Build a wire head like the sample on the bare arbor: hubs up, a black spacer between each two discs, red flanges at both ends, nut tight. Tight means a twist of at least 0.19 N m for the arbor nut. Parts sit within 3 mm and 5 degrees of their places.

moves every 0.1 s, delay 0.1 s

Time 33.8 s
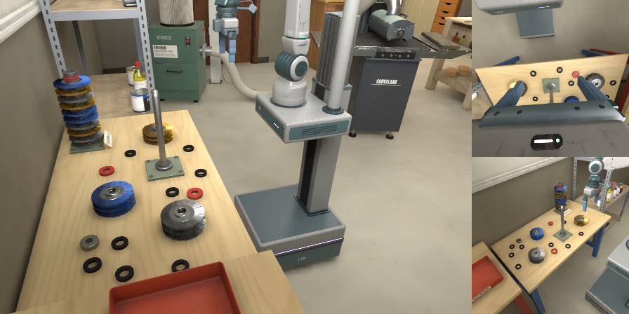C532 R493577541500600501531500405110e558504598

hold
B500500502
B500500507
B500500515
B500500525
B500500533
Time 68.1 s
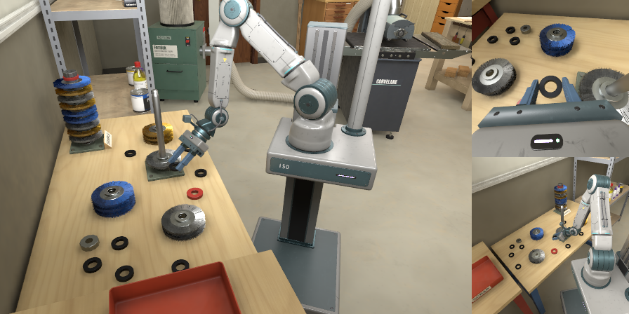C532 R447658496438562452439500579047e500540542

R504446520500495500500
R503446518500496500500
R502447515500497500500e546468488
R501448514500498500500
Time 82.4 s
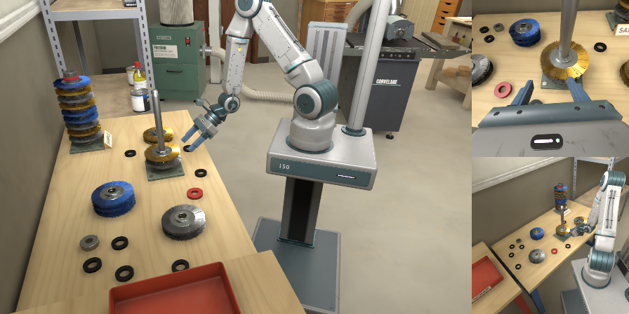C532 R453657525430563466456500590070e513535550

R525536480500496499500e475534512
R517529484e480530511
R511519489500498500500e487521507
R506509495
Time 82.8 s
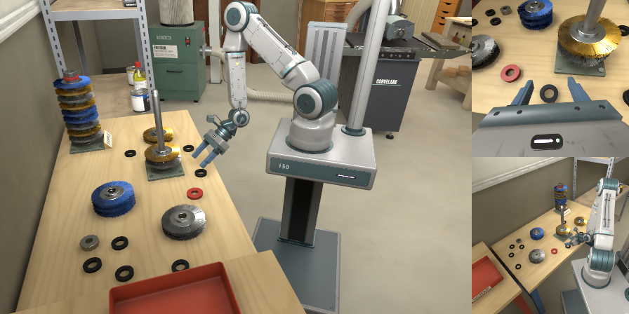C532 R465671517433564463452500588070e504546555

R502503498
hold
hold
R500510500
R500519500
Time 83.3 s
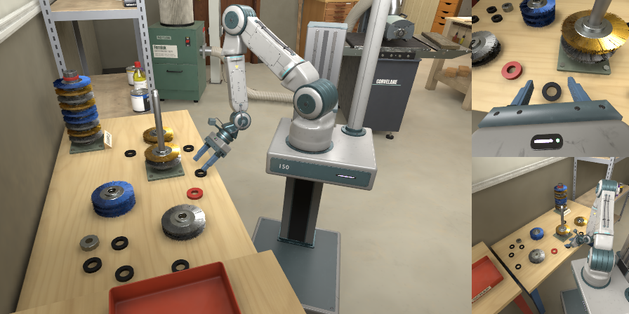C532 R466672516433564462451500587070e503549555

R500523500
R500518500
R501511500
R501506500
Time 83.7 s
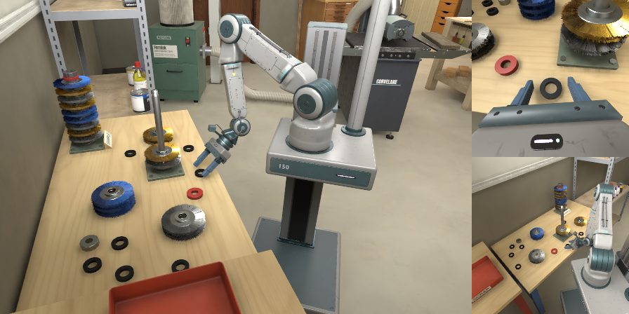C532 R465680516433564462451500587070e498557557

hold
R500501500
hold
R500500500500500500460
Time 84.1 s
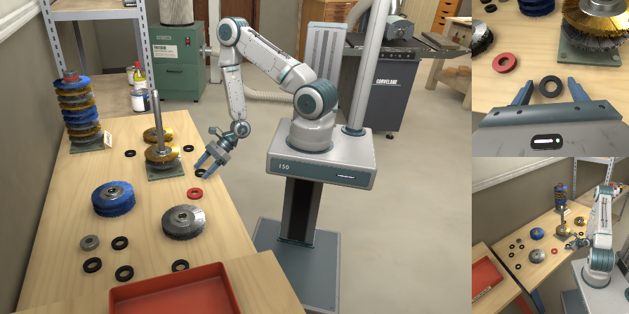C532 R466682516433564462451500587070e497559557

hold
hold
hold
R499496501500499500490
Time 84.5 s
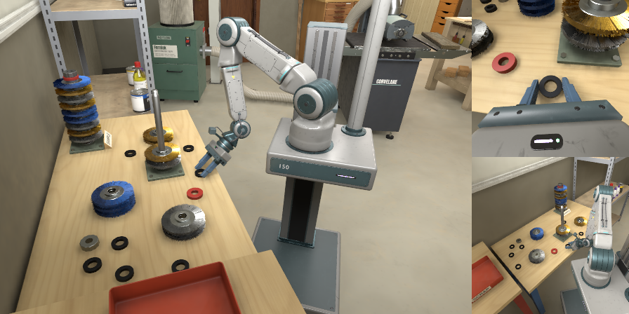C532 R466682516433564462451500587047e497559557

R498490502500498500490
R496479505500496500490e517476501
R494466508499494501500
R492454510499493501500
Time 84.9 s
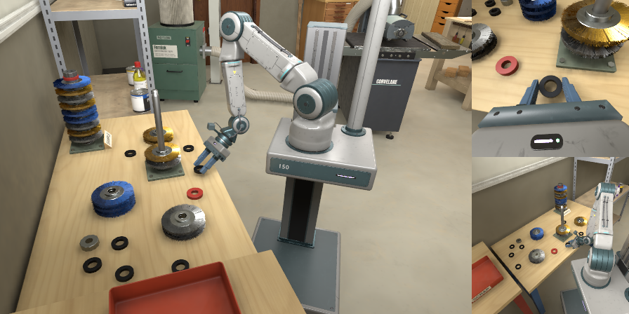C532 R464676517434564460448500585047e500554557

R490448510500492501500
R488446508500492500500
R487446508500493500500e536457480
R487447506500494500500e534462477
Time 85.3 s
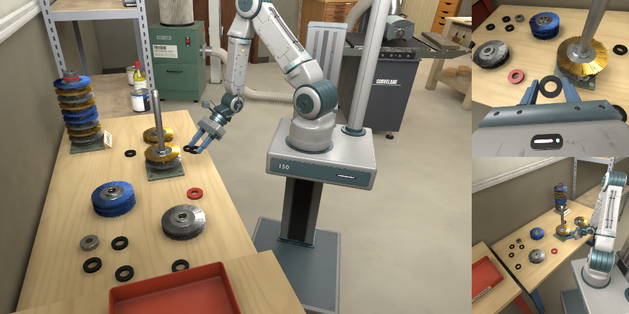C532 R461658520438563453440500580047e514535552

R486447504500495500500
R486446503500496500500
R486445502500497500500
R488446502500497500500
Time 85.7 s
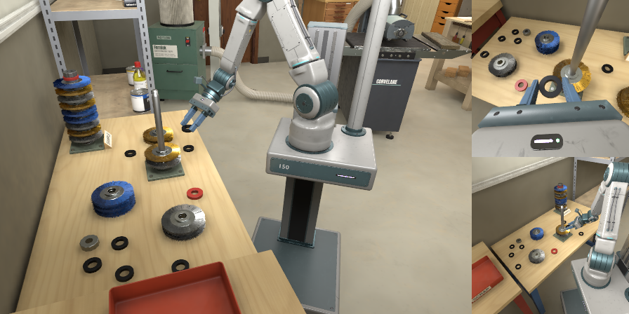C532 R455634522442564449434500575047e527521541

R488446502499497500500
R487446502499498500500
R486446501499498500500
R482448500500498500500
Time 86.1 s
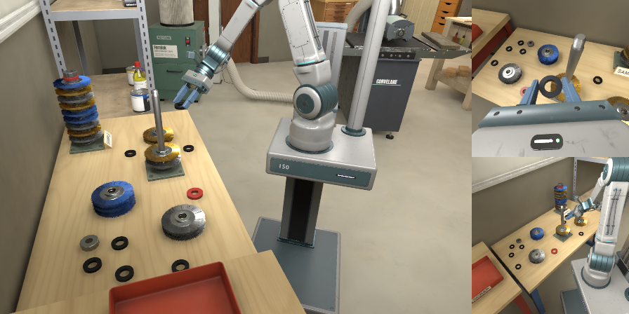C532 R450613523444564447431500572047e536512529

R475451501500497500500
R467462500e495502502
R460479500500498500500
R462494499500498500500
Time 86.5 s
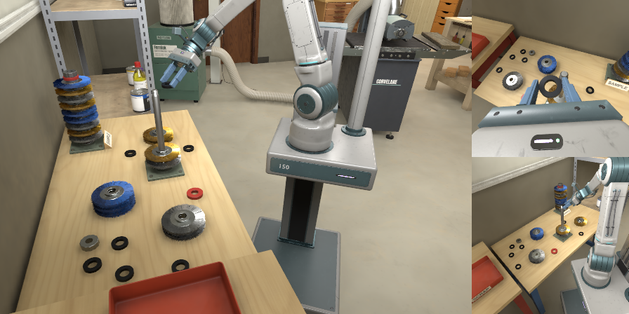C532 R440595523447564445428500570047e539510524

R471503499
R484505499
hold
hold
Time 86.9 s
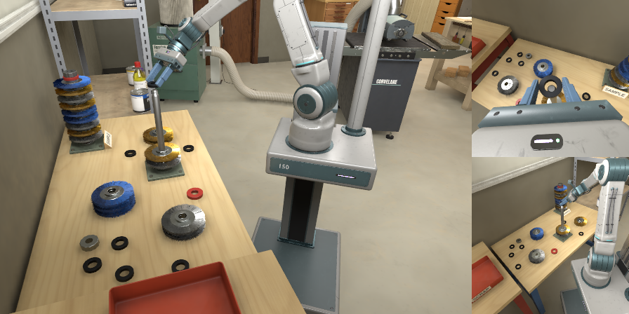C532 R429596523448565444427500569047e531514528

hold
R500503500
R499508500
R499513500
R500516500
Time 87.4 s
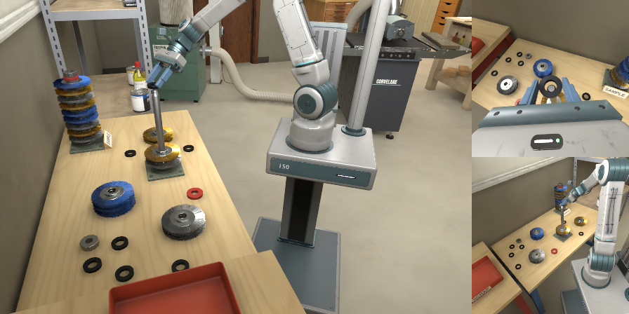C532 R429597523448565444427500569047e530514529

R501519500
R500523500
R500529500
R500534500
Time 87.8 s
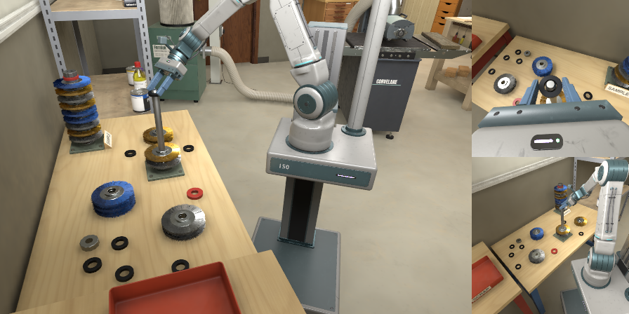C532 R429605523448564444427500569047e527517531

R500539500
R500543500e483518521
R500545500
R500545500
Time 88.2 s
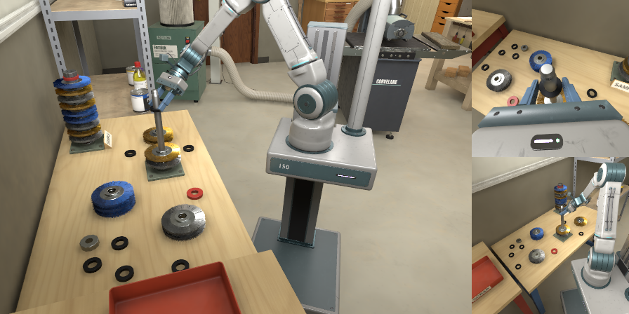C532 R429620523448564444427500569047e521522537

R500546500
R501546500
R501544500
R501542500
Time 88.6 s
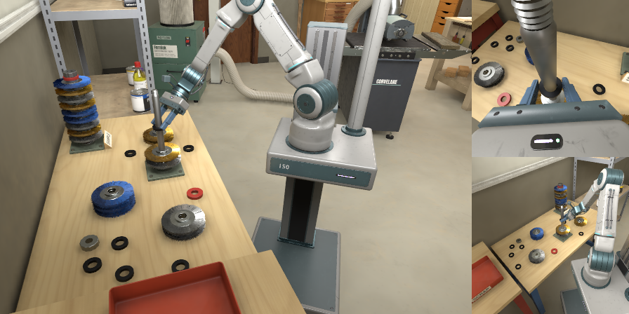C532 R429639523448564444427500569047e513532546

R500537500
R500531500
R500522500e493518513
R500516500500500500523
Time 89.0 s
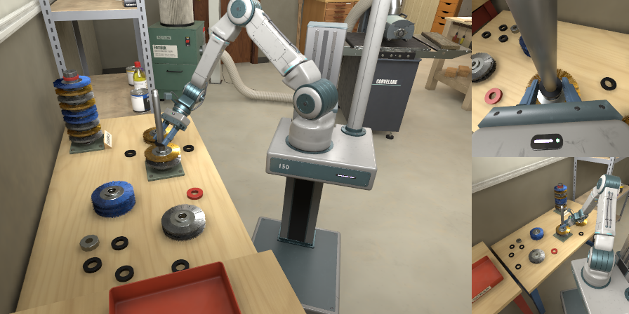C532 R429654523448564444427501569047e506542553

R500508500
hold
hold
hold
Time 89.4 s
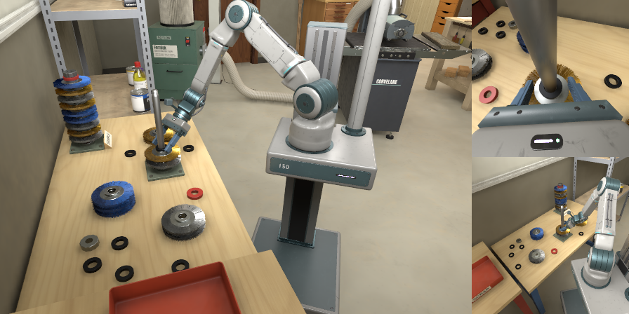C532 R429658523448564444427500569070e505546555

hold
R505498506500501500500
R513496511500502500500
R528492512500503500500
R540489504500504500500
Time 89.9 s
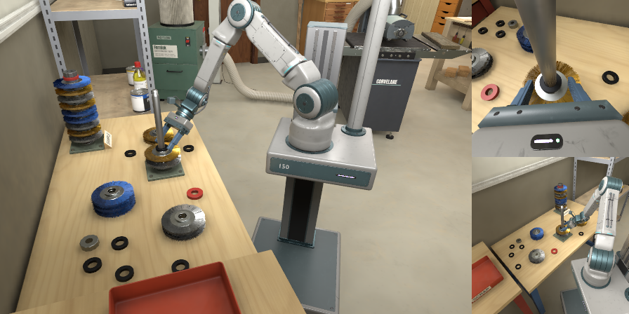C532 R432657526447564445429500570070e507545556

R542489485501502500500
R536493464501500499500
R524498448501497498500
R515502442501496498500e490495483
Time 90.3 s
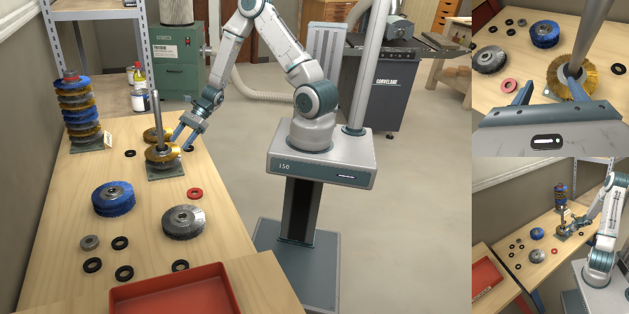C532 R448654518446565447430500572070e516537556

R508505440501494499500e482500480
R506507439501494499500e477502476
R506507439501494499500e474503470
R507508439500495500500e473504465
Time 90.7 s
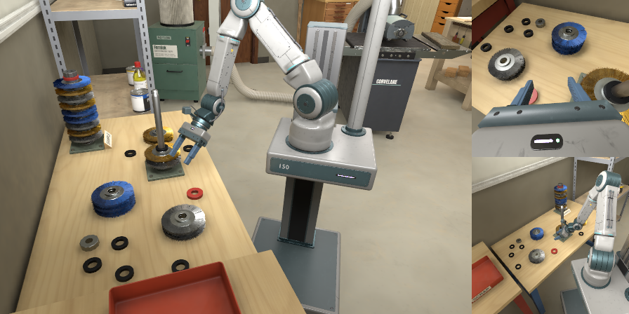C532 R451655497450567445426500567070e509536547

R508510440500495500500e472506461
R509511441499495500500e473507459
R510510442499496501500e474509457
R511511442499496501500e476511456
